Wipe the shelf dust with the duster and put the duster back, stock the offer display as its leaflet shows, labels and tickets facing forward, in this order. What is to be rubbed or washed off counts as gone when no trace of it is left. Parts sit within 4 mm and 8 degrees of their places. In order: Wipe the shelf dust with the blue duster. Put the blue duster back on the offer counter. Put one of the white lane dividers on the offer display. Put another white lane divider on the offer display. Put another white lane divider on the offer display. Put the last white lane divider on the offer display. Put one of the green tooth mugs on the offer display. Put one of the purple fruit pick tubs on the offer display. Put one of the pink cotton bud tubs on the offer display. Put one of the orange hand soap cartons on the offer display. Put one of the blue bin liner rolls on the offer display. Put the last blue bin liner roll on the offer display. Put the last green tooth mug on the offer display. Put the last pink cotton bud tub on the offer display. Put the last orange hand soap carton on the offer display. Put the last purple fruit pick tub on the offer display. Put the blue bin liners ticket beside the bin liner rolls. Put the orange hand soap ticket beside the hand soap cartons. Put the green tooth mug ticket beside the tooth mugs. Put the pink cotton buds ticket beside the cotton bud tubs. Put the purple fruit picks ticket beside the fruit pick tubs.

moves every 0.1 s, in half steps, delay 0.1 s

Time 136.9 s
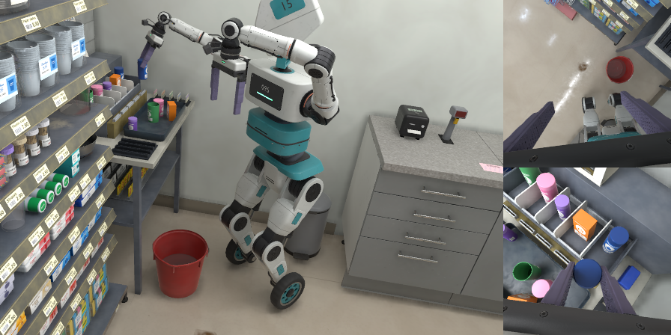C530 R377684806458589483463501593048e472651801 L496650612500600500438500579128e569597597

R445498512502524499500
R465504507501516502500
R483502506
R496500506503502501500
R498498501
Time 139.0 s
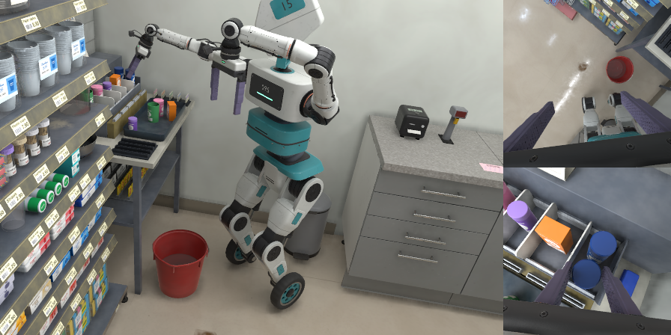C530 R365701809456589489477500597058e466653797 L496650612500600500438500579128e568597597

hold
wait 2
R500470500
R499440498500498500514
R508436491503494495500e469500470
R519448481504490488500e465492465
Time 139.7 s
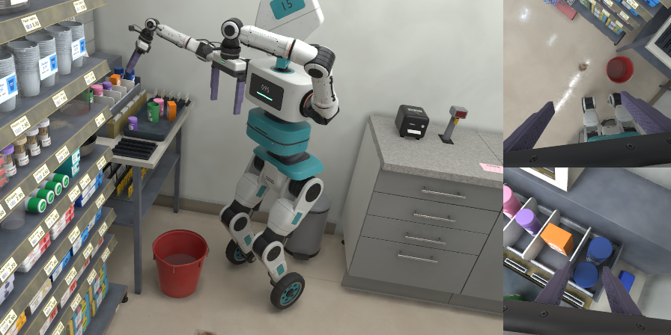C530 R366690808457590489475500597058e462654793 L496650612500600500438500579128e569597597

R535470465506484481500e480494477
R548494448507480477500e497498497 Le499500498
R555512442509476476500e506506504
R557522441511474475500e506506506
R555530444512474473500
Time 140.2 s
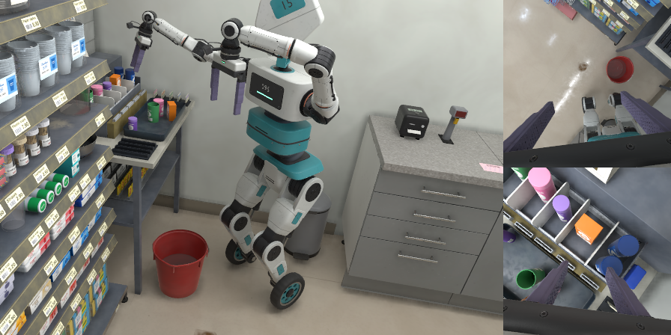C530 R378689795478597490456499590072e461654792 L496650612500600500438500579128e568597597

R553532445512476473500
R554534446513476475500
R553536449515474476500
R551538452515474476500
R549540450516474478500
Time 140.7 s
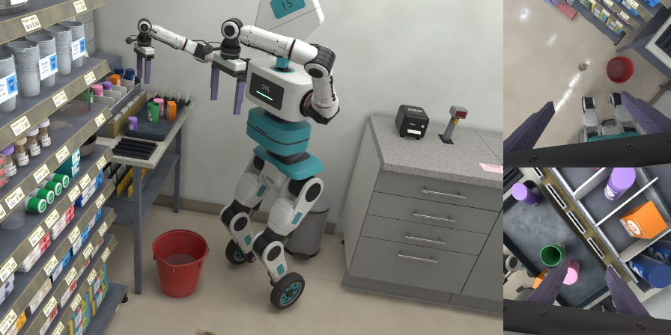C530 R392698780502600503436499577072e461655792 L496650612500600500438500579128e568597597

R550540452518474479500
R548542453518476479500
R544544456517478480500e487508487
R542544461517478482500e488502489
R530536469515482487500e490504489
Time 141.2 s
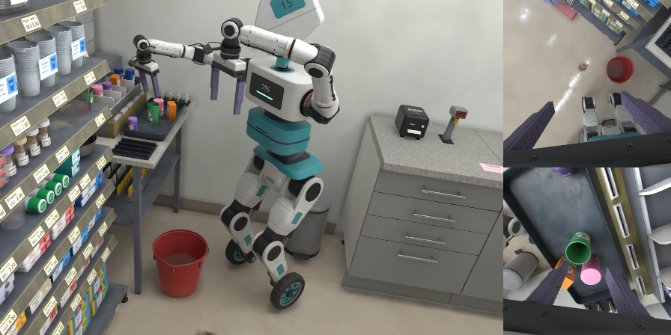C530 R404709769516596521421500562072e459658790 L496650612500600500438500579128e568597597

R517528482508490493500
R508516493503496497500
hold
hold
hold
R496518499
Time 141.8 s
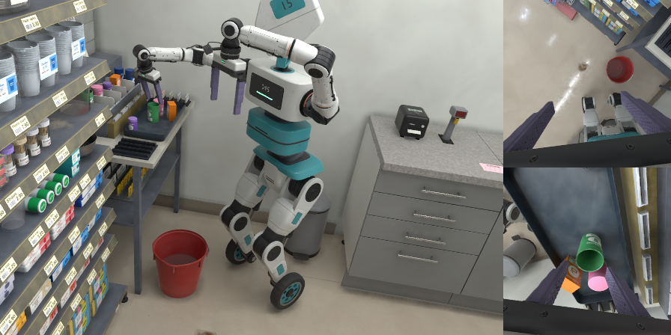C530 R408714766519594528417500556072e457658788 L496650612500600500438500579128e568597597

R492536501
R494542502
R498538501
R500530500500500500500
R500522500
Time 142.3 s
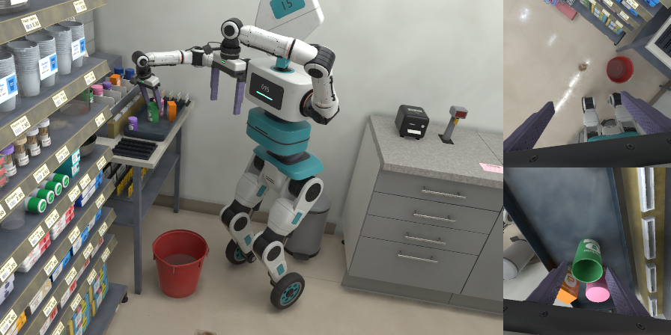C530 R407723766519594528417500556072e457660787 L496650612500600500438500579128e568597597

R500512500
hold
hold
R500498500500500500478
hold
R500500500
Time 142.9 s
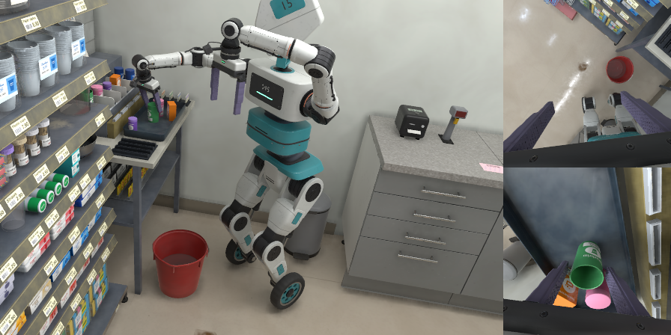C530 R407725766519594528417500556072e457660787 L496650612500600500438500579128e568597597

hold
hold
hold
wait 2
R500470500
R500442500500498500500
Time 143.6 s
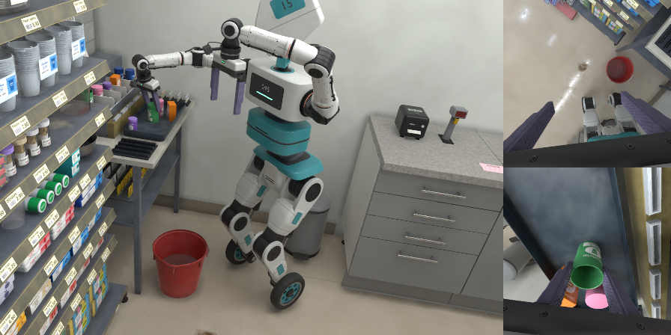C530 R407725766519594528417500556055e457660787 L496650612500600500438500579128e568597597

R498436501500486500500
R498444501500474500500e501484504
R496450499500470500500e501472504 Le499498498
R493454498502468499500e501468502 Le499502498
R490456495502466499500e500470500 Le500504500
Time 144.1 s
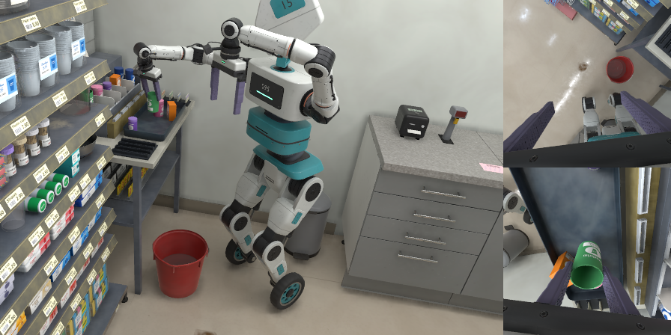C530 R406709766513594531408500539055e457654788 L496650612500600500438500579128e568597596

R485456492500466500500e499472498 Le501502502
R482456489500464500500e498476494
R479458486500464500500e495478491
R475462483500464500500e494478489
R475464481500464500500
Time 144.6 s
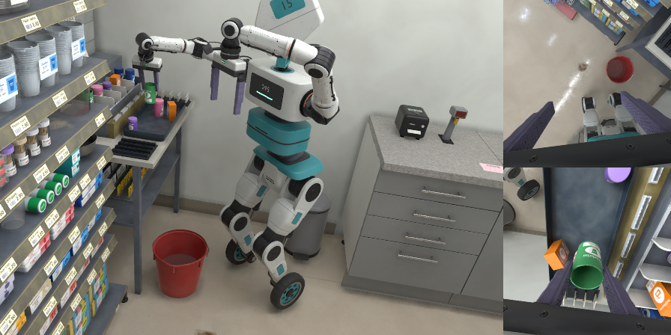C530 R401697763502594534400500505055e456647786 L496650612500600500438500579128e568597597

R474466477500462500500
R472470478500462500500
R469472476501464502500
R468474475501464502500
R468476473500464500500
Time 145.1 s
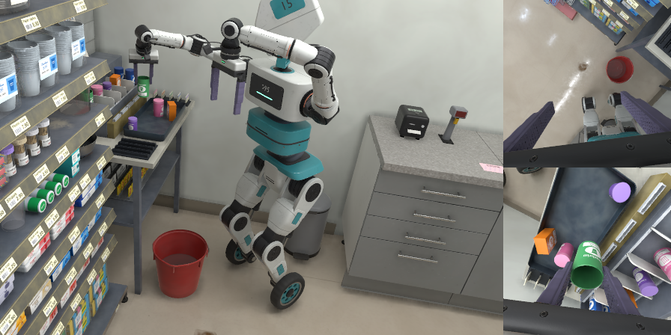C530 R393688756490594533405500469055e454644782 L496650612500600500438500579128e568597597

R468478473498464501500
R466482473498462501500
R468484473500462500500
R467484471501464502500
R467484469501464502500
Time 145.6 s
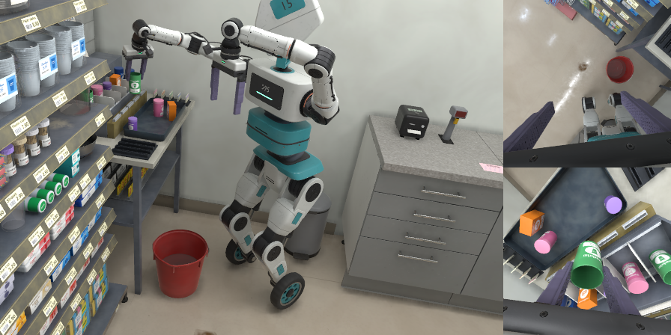C530 R385683750480594527420501440055e452642779 L496650612500600500438500579128e568597597

R465486469500464500500
R464488468498462501500
R466490467498462501500
R467492469501464502500
R464494468501464502500
